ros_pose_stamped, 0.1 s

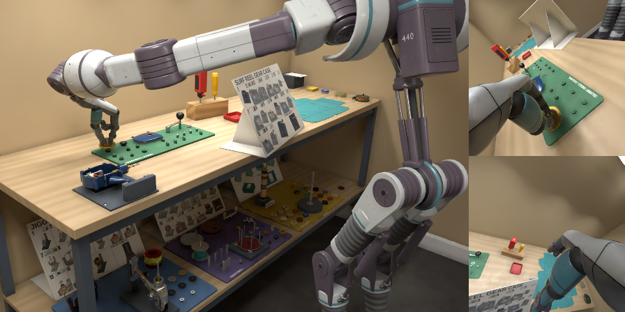R 597 68 567, 0 0 -100, 100 0 0, 119, tips 21 -14 152, 30 130 154, 6 130 155. L 580 740 58, 0 0 -100, -26 96 0, 0, tips 22 -44 153, 24 -70 155, 9 -54 91. Base. Camera -923 989 584, 83 -42 -37, -44 -90 3
right_pose: {position: {x: 0.5972, y: 0.0677, z: 0.5668}, orientation: {x: 0.708, y: 0.707, z: 0.001, w: 0.000}}
right_gripper: {position: 0.1190}
right_thumb: {thumb_x: 0.0213, thumb_y: -0.0136, thumb_z: 0.1519}
right_index: {index_x: 0.0299, index_y: 0.1296, index_z: 0.1536}
right_middle: {middle_x: 0.0058, middle_y: 0.1303, middle_z: 0.1545}
left_pose: {position: {x: 0.5799, y: 0.7400, z: 0.0582}, orientation: {x: 0.133, y: -0.991, z: -0.002, w: 0.001}}
left_gripper: {position: 0.0000}
left_thumb: {thumb_x: 0.0216, thumb_y: -0.0438, thumb_z: 0.1529}
left_index: {index_x: 0.0244, index_y: -0.0698, index_z: 0.1546}
left_middle: {middle_x: 0.0085, middle_y: -0.0543, middle_z: 0.0907}
base: {forward: 0.0000, left: 0.0000, turn_left: 0.000}

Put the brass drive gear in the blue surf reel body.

right_pose: {position: {x: 0.5972, y: 0.0676, z: 0.5667}, orientation: {x: 0.708, y: 0.707, z: 0.001, w: 0.001}}
right_thumb: {thumb_x: 0.0212, thumb_y: -0.0135, thumb_z: 0.1519}
left_pose: {position: {x: 0.5799, y: 0.7399, z: 0.0592}, orientation: {x: 0.133, y: -0.991, z: -0.002, w: 0.001}}
left_thumb: {thumb_x: 0.0226, thumb_y: -0.0525, thumb_z: 0.1505}
left_index: {index_x: 0.0256, index_y: -0.0622, index_z: 0.1523}
left_middle: {middle_x: 0.0085, middle_y: -0.0543, middle_z: 0.0869}
base: {forward: -0.0001, left: 0.0000, turn_left: 0.000}
